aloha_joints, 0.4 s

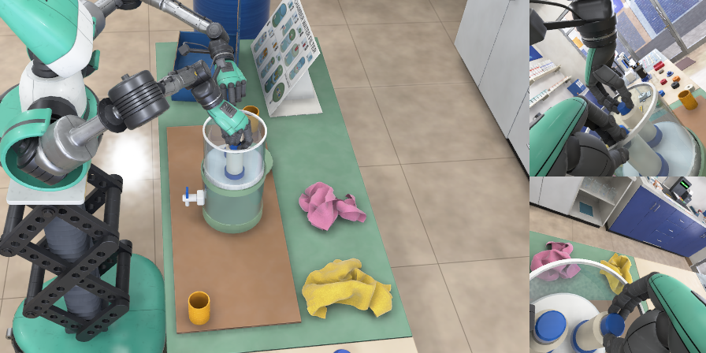R joints 138 13 -126 110 91 -72 119, 458 -28 327, 1 2 -100, 86 -51 0, 21, tips 15 28 124, 23 65 125, 7 65 125, -11 43 56, -22 42 51. L joints 91 67 -93 110 144 -41 -66, 445 93 327, 8 -47 -88, -16 87 -48, 0, tips 15 -40 124, 24 -52 125, 6 -53 125, -10 -43 56, -22 -42 51. Torso joints 319. Base. Camera 347 -1291 1536, 11 68 -72, 99 -10 5
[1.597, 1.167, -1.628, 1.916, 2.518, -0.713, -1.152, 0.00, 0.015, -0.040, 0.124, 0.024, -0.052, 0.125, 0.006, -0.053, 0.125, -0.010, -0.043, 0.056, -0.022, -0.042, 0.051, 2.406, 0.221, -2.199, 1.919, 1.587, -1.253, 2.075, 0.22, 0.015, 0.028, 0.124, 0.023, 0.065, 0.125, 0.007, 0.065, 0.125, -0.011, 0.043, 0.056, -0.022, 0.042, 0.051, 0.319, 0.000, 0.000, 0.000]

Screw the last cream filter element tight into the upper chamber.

[1.590, 1.166, -1.626, 1.916, 2.525, -0.710, -1.162, 0.00, 0.020, -0.076, 0.104, 0.018, -0.032, 0.115, 0.004, -0.032, 0.111, -0.010, -0.044, 0.056, -0.021, -0.041, 0.052, 2.408, 0.221, -2.196, 1.921, 1.580, -1.249, 2.054, 0.08, 0.017, 0.035, 0.122, 0.023, 0.061, 0.124, 0.007, 0.061, 0.124, -0.011, 0.043, 0.055, -0.022, 0.041, 0.052, 0.319, 0.000, 0.000, 0.000]
